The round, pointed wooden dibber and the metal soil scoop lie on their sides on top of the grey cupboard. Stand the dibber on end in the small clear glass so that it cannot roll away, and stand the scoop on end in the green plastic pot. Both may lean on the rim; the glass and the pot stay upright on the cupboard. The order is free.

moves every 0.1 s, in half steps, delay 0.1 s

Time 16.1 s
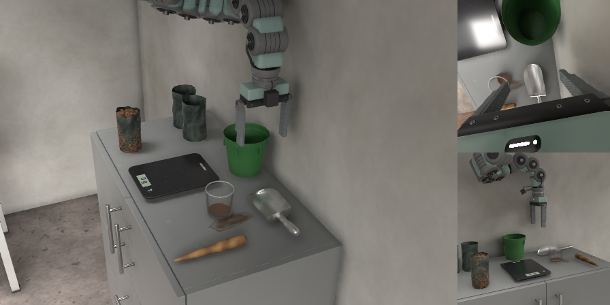C531 R527674556500600500590500543110e508602607

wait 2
R500502500e498494499
Re496488499
Re496482500
R500500500e496480500
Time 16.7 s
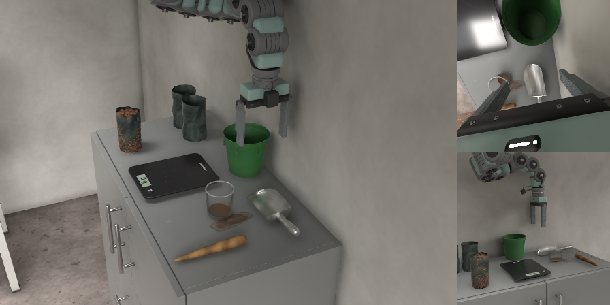C531 R527675556500600500590500543110e507600606

Re494476500
Re494474498
Re494474498
Re494476500
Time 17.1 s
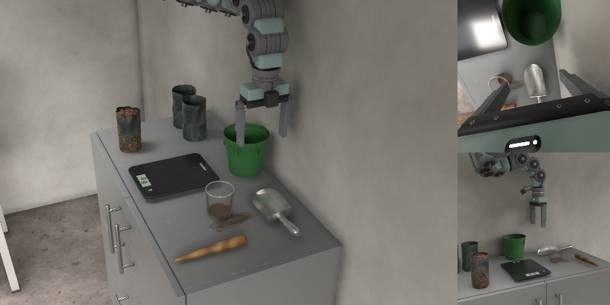C531 R527674555500600500590500543110e507595606

Re494478500
Re494482498
hold
R500496500e497490501
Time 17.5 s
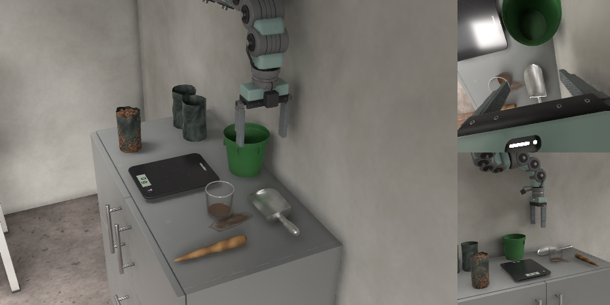C531 R527675555500600500590500543110e506591605

hold
hold
hold
R500500500
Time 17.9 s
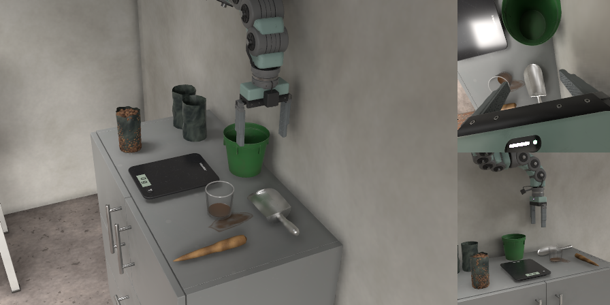C531 R527674555500600500590500543110e506590605

hold
R498502495500502500497
R480510469500506500500e493522474
R464518439503514499500
R452522424505524498493
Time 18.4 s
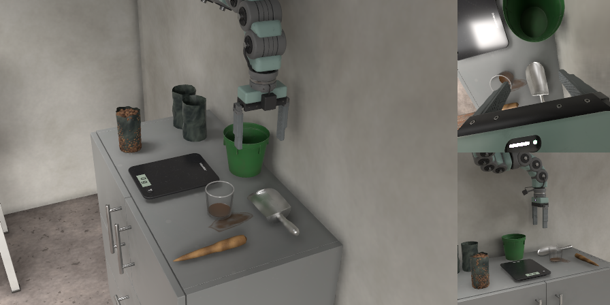C531 R523676549500600501592500539107e505594600

R455520427505532498487
R459516435505536498500
R465512441505538498495
R467512447507538498500
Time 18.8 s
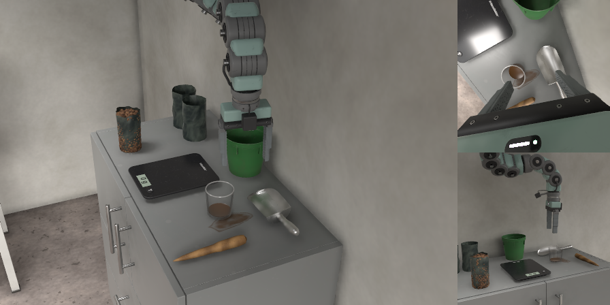C531 R514680535503600504599497514089e505598585

R468512449507536498494
R469510447505536498500
R467510447505538498495
R469512447505538498500
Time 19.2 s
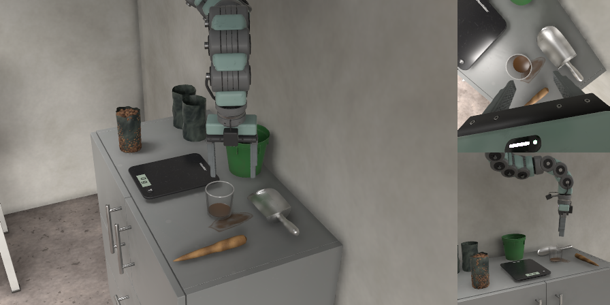C531 R507683524506599508599495486078e504600572

R468512449505536498495
R469512452505536498500
R469512452505538498494
R473512453506538496500
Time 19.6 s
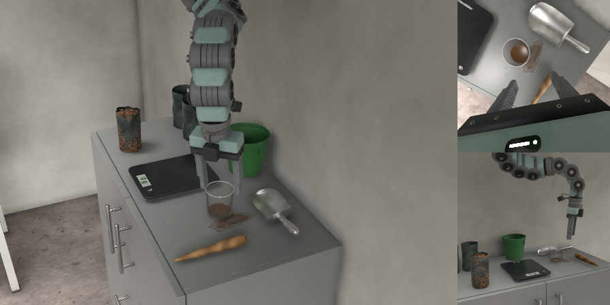C531 R500687512510599511590495456067e500601559

R475512454505538498496
R475510454505536498500
R477512459505536498500
R476514461505538498500
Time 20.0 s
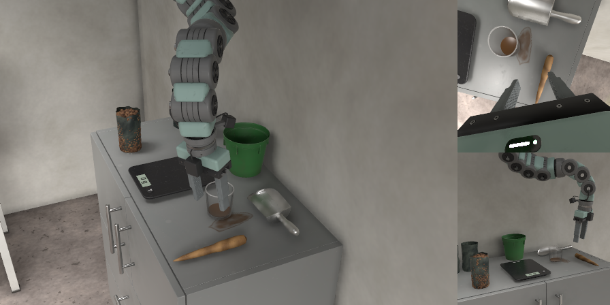C531 R495689503514598512577496436063e495602547

R479514464506538496500
R481514467506536496500
R483516466505536498497
R485526466504536500500
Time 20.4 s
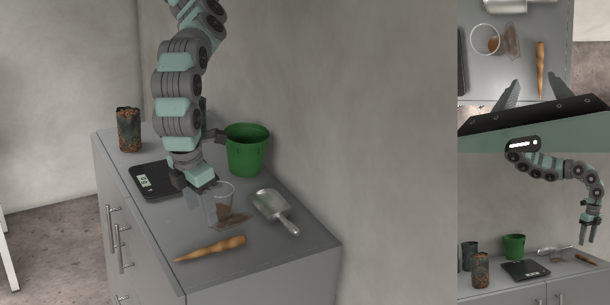C531 R491693496519597512556499417063e488603538

R490534470503532497500
R493524484501518496500
hold
R502498501498502499500
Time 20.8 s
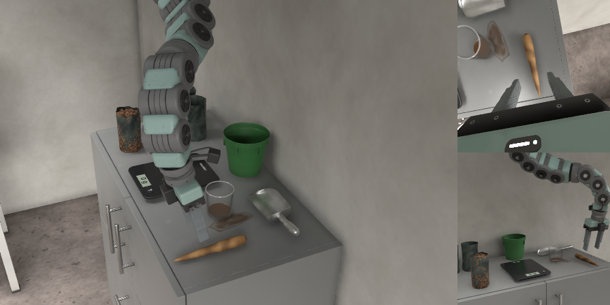C531 R490697492522597511544500410060e483605534

R502500501
hold
hold
hold
R507532505500498500500
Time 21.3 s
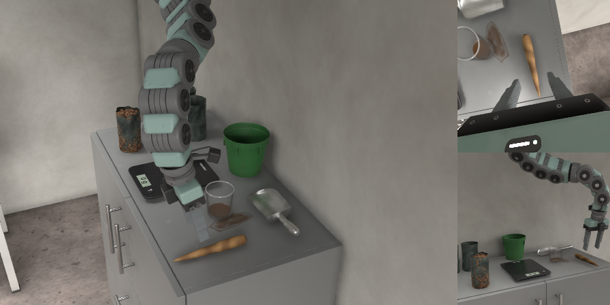C531 R490697492522597511543500410060e483605535

R516564508
R517572513
R514560508498500499480
R509546504
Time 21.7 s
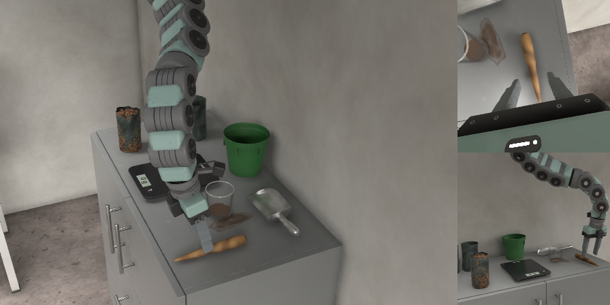C531 R493709494522597512544501410060e479610533

R507534505
R505520504
hold
R500500500500500500500
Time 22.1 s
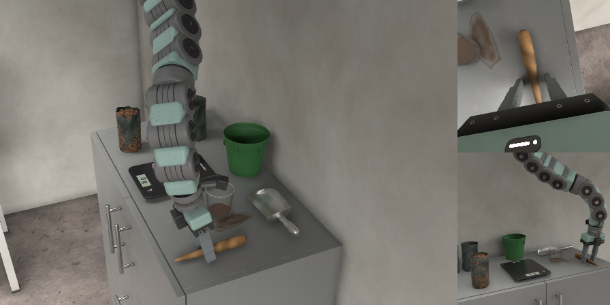C531 R494716495522597511544500410040e477612532

R500500500500500500460
hold
hold
hold
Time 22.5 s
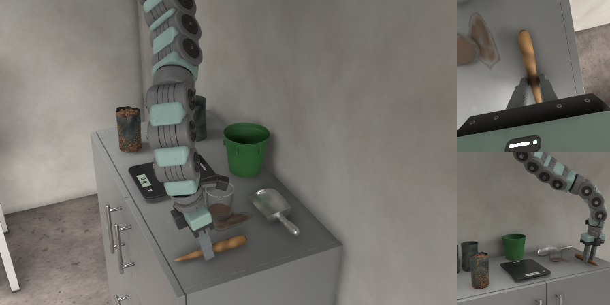C531 R494716495522597511544500410018e477612532

hold
hold
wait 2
R502468494492492499500e533482519
R504438489483482500500
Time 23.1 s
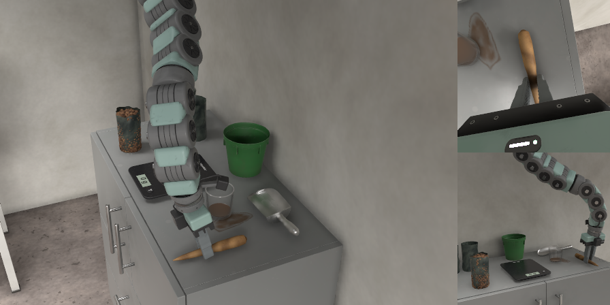C531 R494713494522597509546497411016e479611534

R509438493480476501500
R506452490478472502500
R508460490474470501500
R511466494474470501500
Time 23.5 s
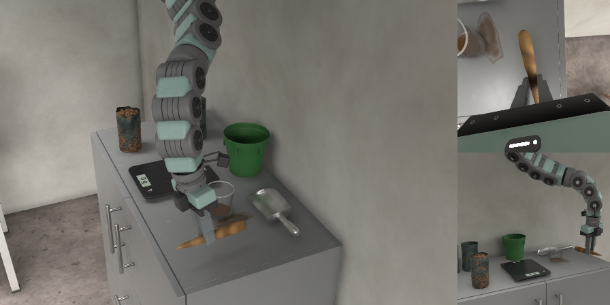C531 R495702492522597498560485421016e490606544

R512468492474470501500
R514468492475470499500
R516470498473470498500
R514470497472472500500
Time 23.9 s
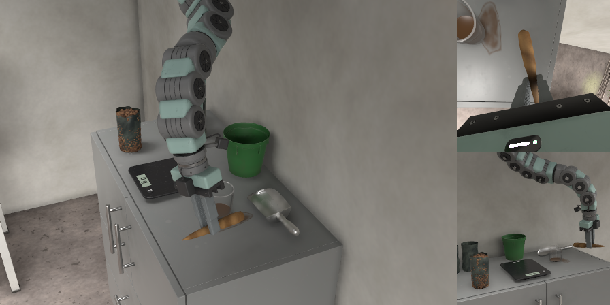C531 R498694491526595483576469443016e494605553

R515470499472470500500
R515470501473470498500
R516470504473470498500
R516468504472472500500
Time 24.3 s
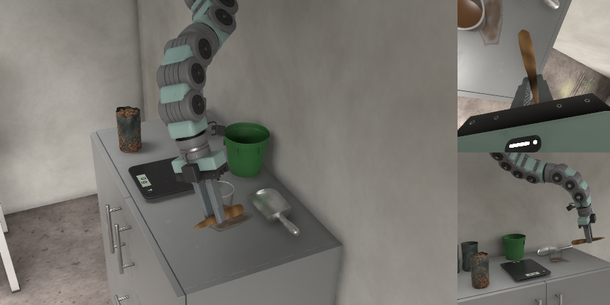C531 R501688492531590471585460467016e495605563

R516470508472472500500
R517472513473470498500
R514472514473470498500
R513472516473470498500
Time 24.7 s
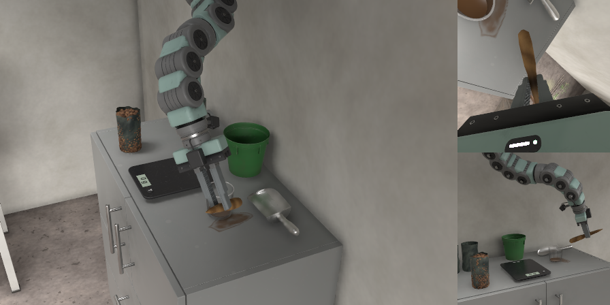C531 R504682494538584462589456491016e493607574

R514472518473470498500
R513474522473470498500
R514476525473470498500
R511478526473472498500
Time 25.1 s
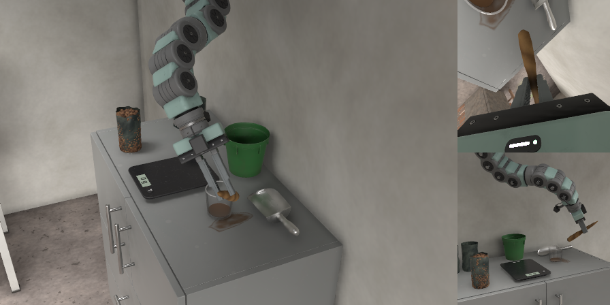C531 R506677498548576456588456519016e487611584

R513478528473472498500
R511478532475470497500e473514537
R507480531475470497500
R507482531473470498500
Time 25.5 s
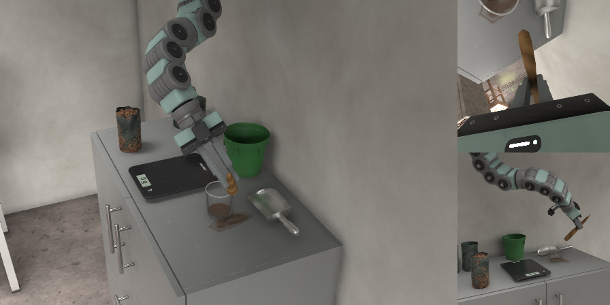C531 R509672505558567454580461545016e481614592

R504484534473472498500
R503484537475472499500
R503486537475470499500
R503488537475470499500
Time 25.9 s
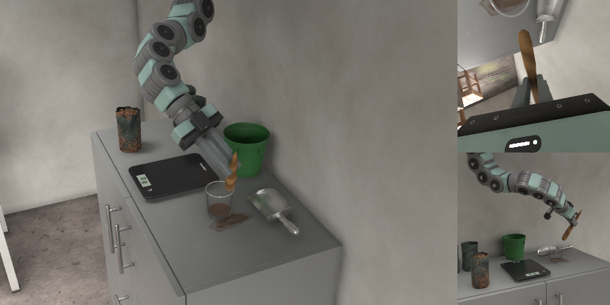C531 R510668513570556455566474570016e473617599

R501490541475470497500
R500492545475470497500
R495496545475470499500
R493498547475470499500
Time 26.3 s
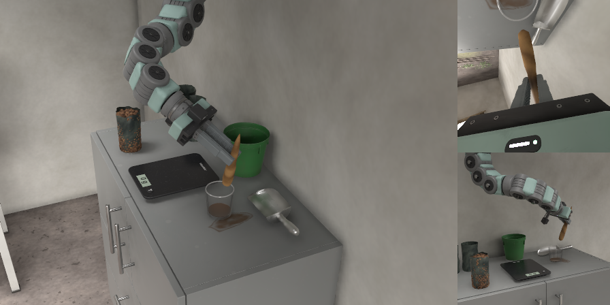C531 R510666521578548461551486585016e464620603

R488500553475472497500
R483504556479476498500
R488506536487484499500
hold
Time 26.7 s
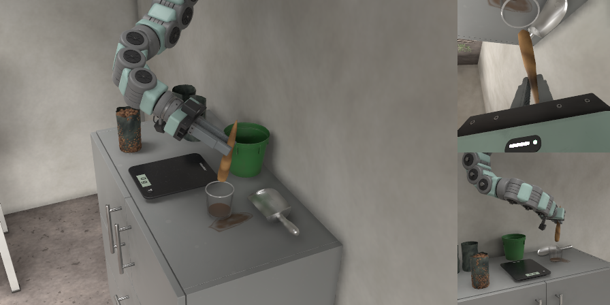C531 R507667532585541468535501594016e457620606

R500500500
hold
R500506500
R505534498
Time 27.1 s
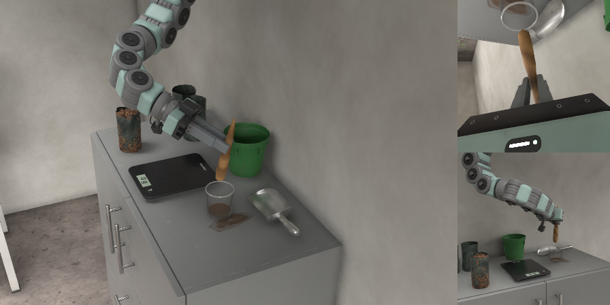C531 R507667532586541469533501594016e456621606

R505564498
R505576498501502503500
R503572497
R506558502
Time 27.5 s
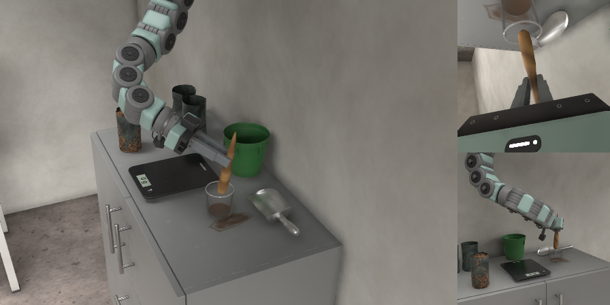C531 R508682532586540469533501594016e456626602

R503544499
R500532500
R501522498
R501514503
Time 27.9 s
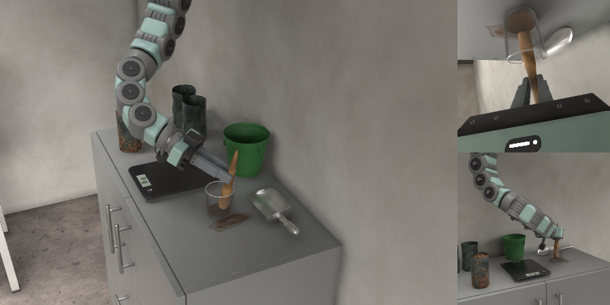C531 R509689531586541469534501594016e455628599

hold
hold
hold
R502500501500500500517
hold
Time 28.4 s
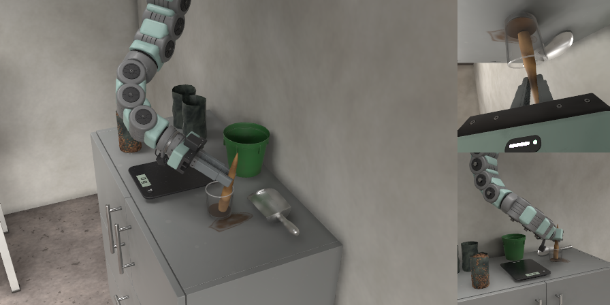C531 R509690532585541469534501594016e456628599

hold
hold
hold
hold
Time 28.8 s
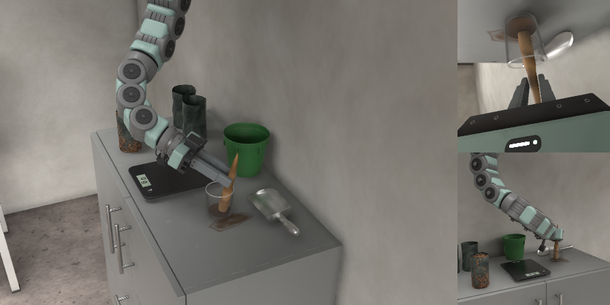C531 R509690532585541469534501594031e456628599

hold
hold
R496498500500500500524
R476488508
R455478517500500500518
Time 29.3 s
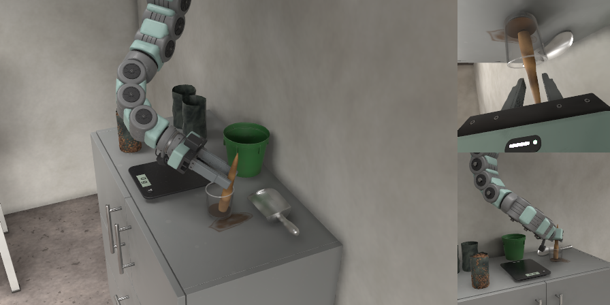C531 R508689532585541469534501594047e454628600

R445476522
R449476517
R467484507
R489494502
